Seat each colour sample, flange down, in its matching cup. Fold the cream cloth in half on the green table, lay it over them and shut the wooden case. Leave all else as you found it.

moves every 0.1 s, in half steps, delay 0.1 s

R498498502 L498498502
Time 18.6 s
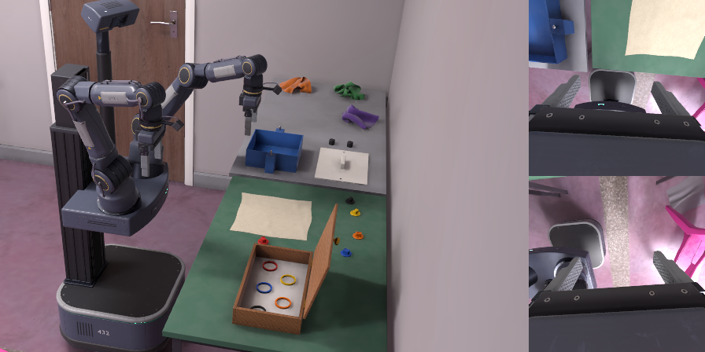C529 R435734673500600500484500401110e370693712 L509737762500600500484500401110e453707808

hold
R498500502 L498496502
Re498490502 L498490502e500490500
Re496484503 L498484502e500482502
Re496480503 L498480502e500480502
Re496480503 L498478502e500480500
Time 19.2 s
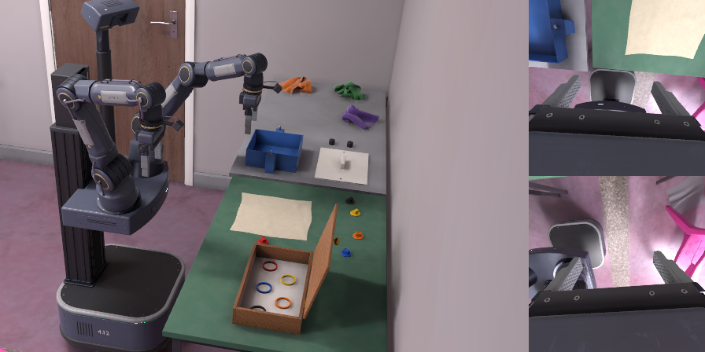C529 R435734673500600500484500401110e369692713 L509735762500600500484500401110e453705808

Re496476503 L498474502e500476500
Re496470503 L498470502e500470500
Re496466503 L498466502e500466500
Re496464503 L498464502e500464500
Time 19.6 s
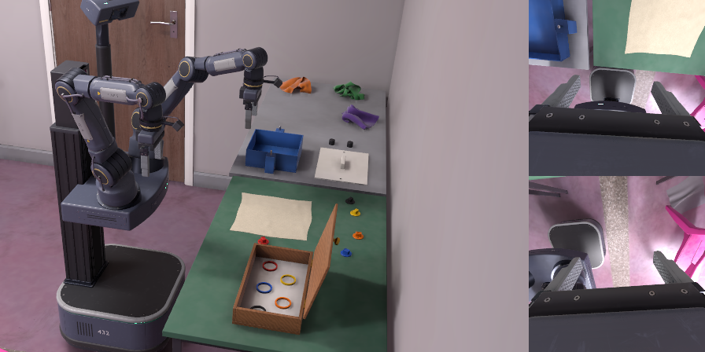C529 R435734673500600500484500401110e368686713 L509730762500600500484500401110e453700808

R498500502e498462502 L498462502e500462500
Re500460502 L498460502e500460500
Re500458502 L498456502e500458500
Re500458502 L498456502e502460500
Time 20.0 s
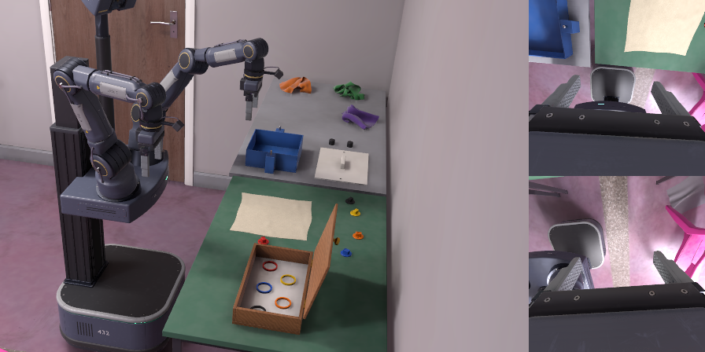C529 R435734673500600500484500401110e368678714 L509721762500600500484500401110e453692807

Re502458500 L498456502e502460500
Re502458500 L498456502e502460498
Re504458499 L498454502e502460498
Re506458497 L498452502e502460498
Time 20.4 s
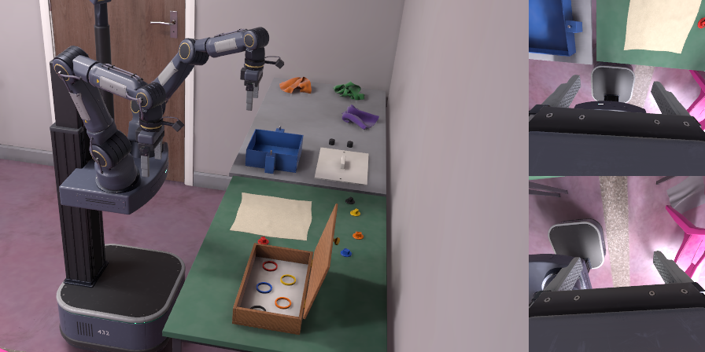C529 R435734673500600500484500401110e368669714 L509712762500600500484500401110e453683807

Re506458497 L498456502e500460498
Re506458497 L498456502e500458500
Re508456497 L496456503e500456502
Re509456495 L497460505e499456504
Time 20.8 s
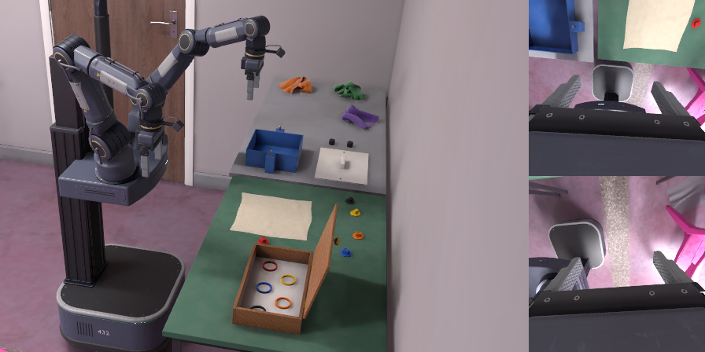C529 R435734673500600500484500401110e370659713 L509703762500600500484500401110e453674807

Re509458495 L499464504e499456504
Re509462495 L498466502e500462502
R498496502e509466495 L498468502e500468500
Re507472495 L498472502e500474500
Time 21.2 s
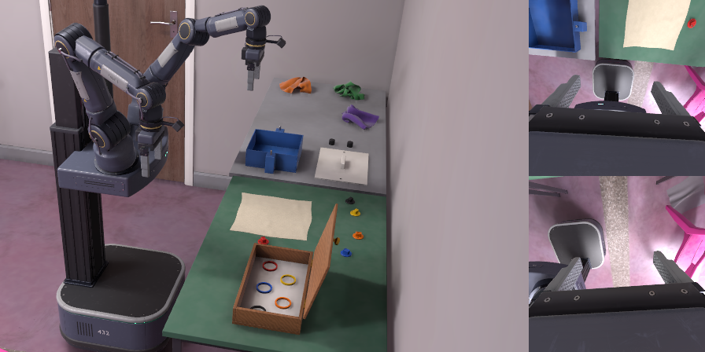C529 R435734673500600500484500401110e372650712 L509694762500600500484500401110e453664808

Re507476495 L498476502e500478500
Re506482497 L498480502e500482500
L498484502e500486498
L496488503e500492498
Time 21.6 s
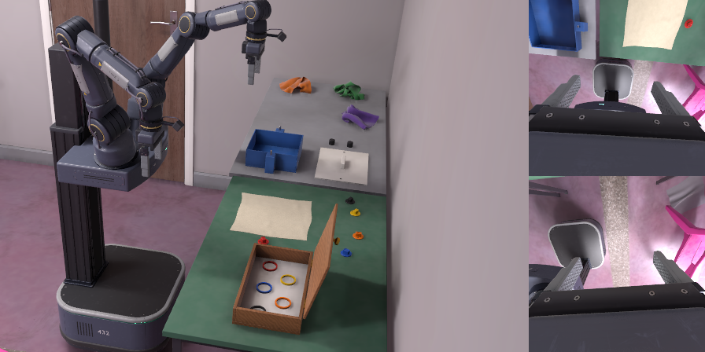C529 R435734673500600500484500401110e373645711 L509689762500600500484500401110e453659808

L496492503e502496500
hold
R498496502
hold
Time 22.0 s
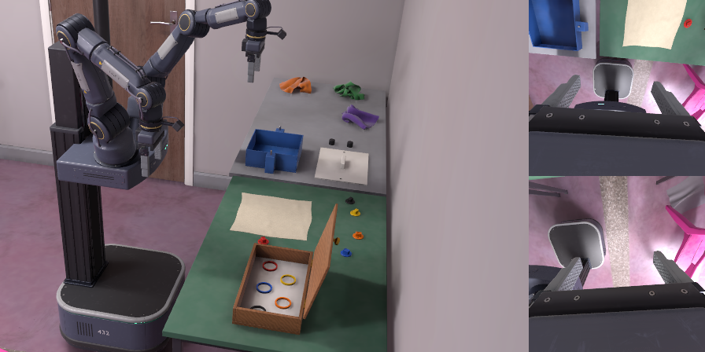C529 R435734673500600500484500401110e374644711 L509688762500600500484500401110e453658808

hold
B501499500
B504494500
B509488500
B515481500
B520474499
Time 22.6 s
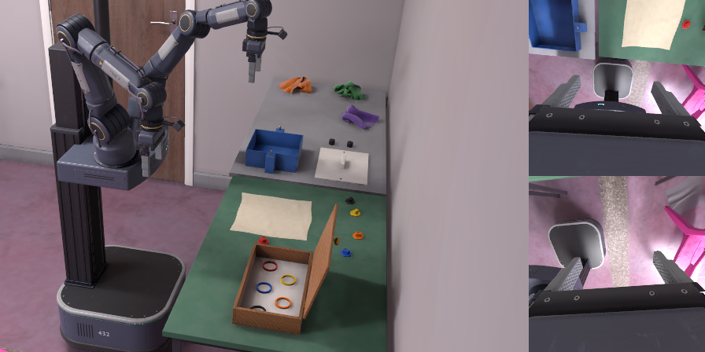C529 R436734671500600500484500401110e375644708 L510687759500600500484500401110e454658805

B524468499
B528462500
B532458500
B535454499
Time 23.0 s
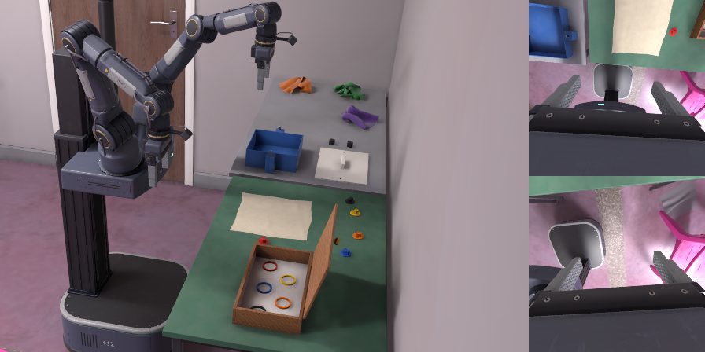C529 R444734656500600500484500401110e383644693 L519688744500600500484500401110e462658790

B538449499
B540446499
B542444499
B543444499
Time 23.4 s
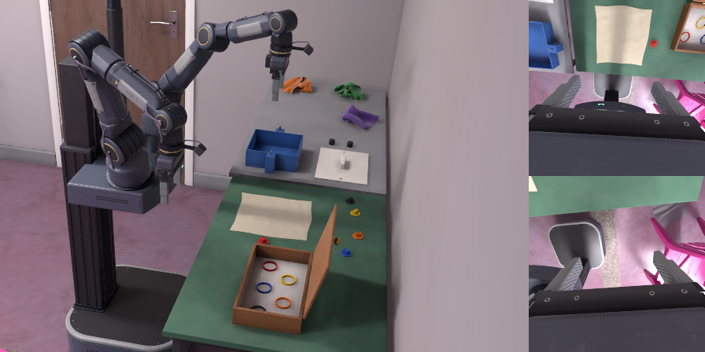C529 R456734632500600500484500401110e395644669 L531688720500600500483500401110e475658766

B542444499
B543443499
B540447499
B538449499
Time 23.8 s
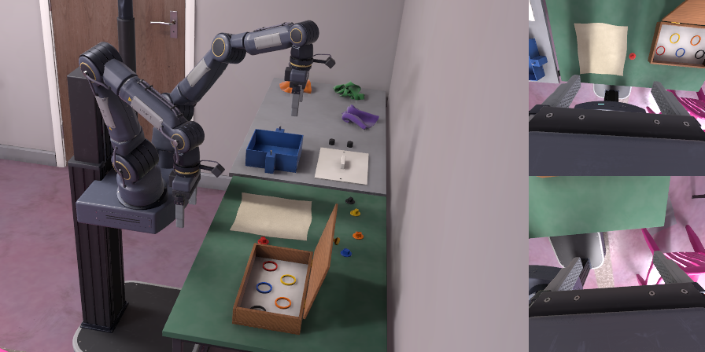C529 R469734608500600500483500401110e409644642 L544688695500600500483500401110e489658739

B536451499
B533456500
B530460500
B526466499
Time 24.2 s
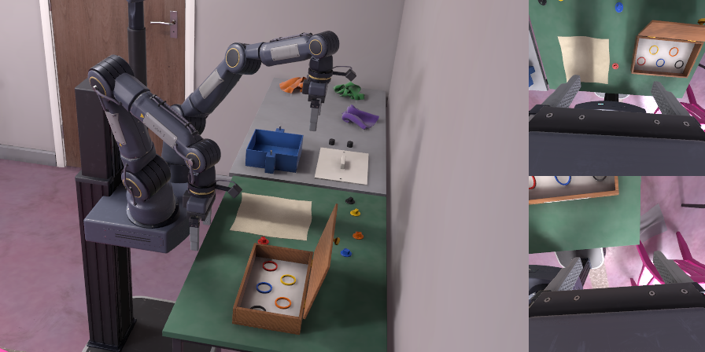C529 R481734583500600500483500401110e421644619 L556688671500600500483500401110e501658715

B521472499
B516478500
B512484500
B507492500
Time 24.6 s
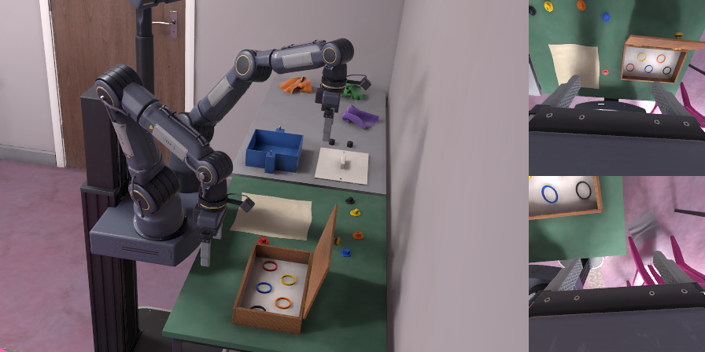C529 R489734567500600500483500401110e428644604 L564688655500600500483500402110e508658701

hold
hold
hold
hold
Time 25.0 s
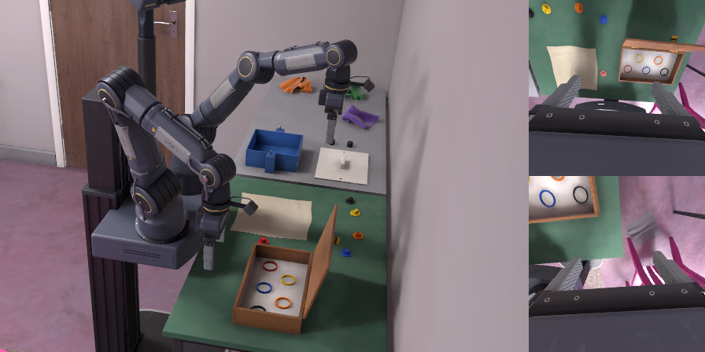C529 R491734564500600500483500401110e429644602 L566687652500600500483500401110e510658698

L500500500
hold
hold
hold
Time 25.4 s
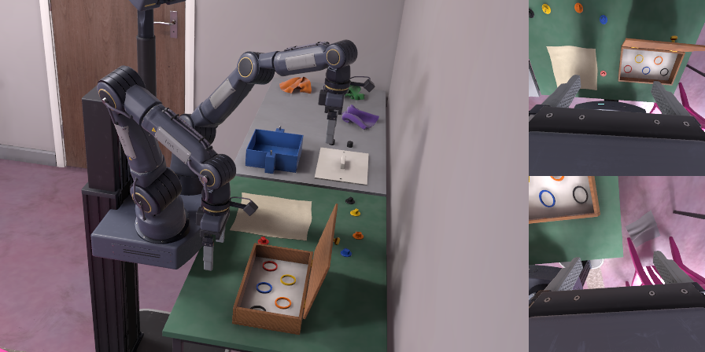C529 R491734564500600500483500401110e430644602 L566688651500600500483500401110e510658698

hold
L508522513500500500460
L518548524500500500460
L527568532500500500460
L532580536500500500460
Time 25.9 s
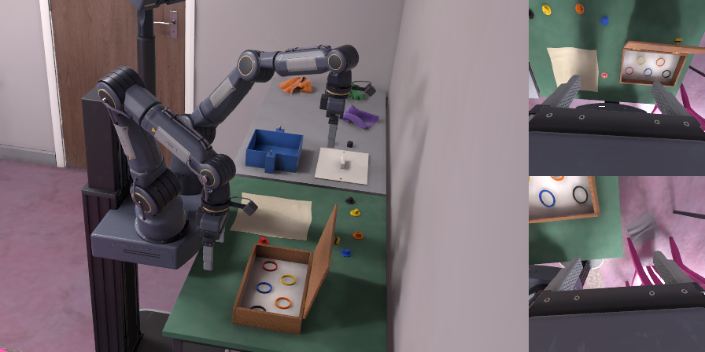C529 R491734564500600500483500401110e430644602 L568693654500600500483500401105e510657701

L534588537500500500460
L534590539498500498461
L534588539
L534586539
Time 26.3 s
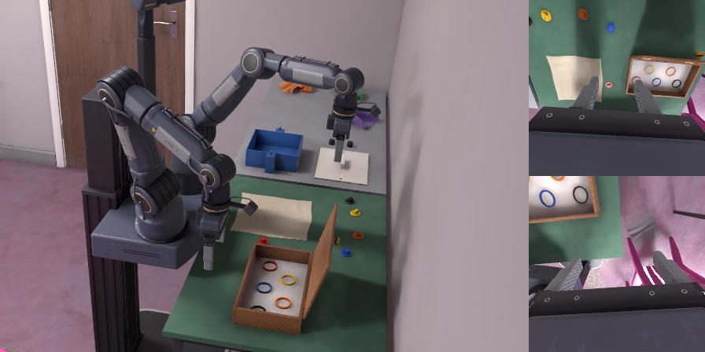C529 R491734564500600500483500401110e430644602 L576712661500600500483500402047e513657708

L534588537
L536590539
L536586537
L534586537
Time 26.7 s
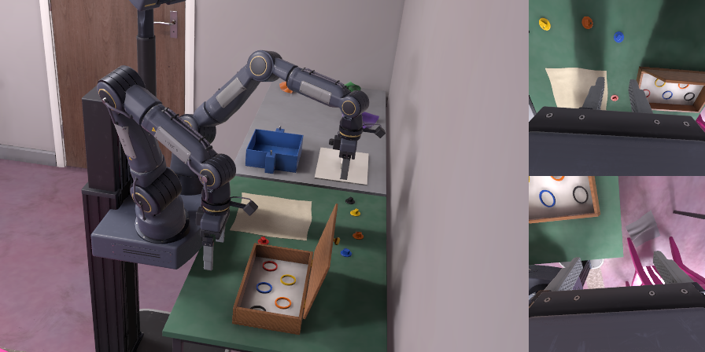C529 R491734564500600500483500401110e430644602 L584731669500600500483500402037e518661711

L534590539
L534586537
L534588537
L536590539
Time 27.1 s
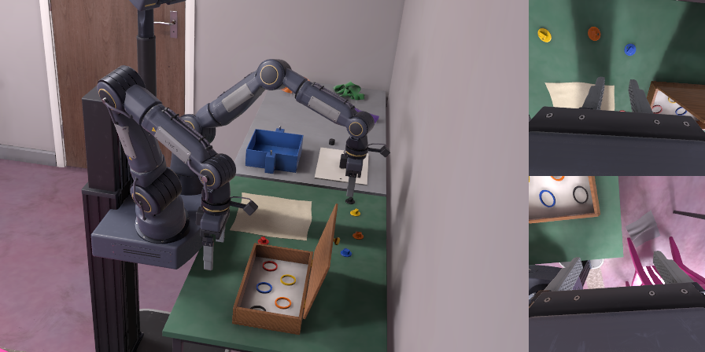C529 R491734564500600500483500401110e430644602 L592751677500600500483500401037e526668712

L536588539
L536586537
L534586537
L534586535
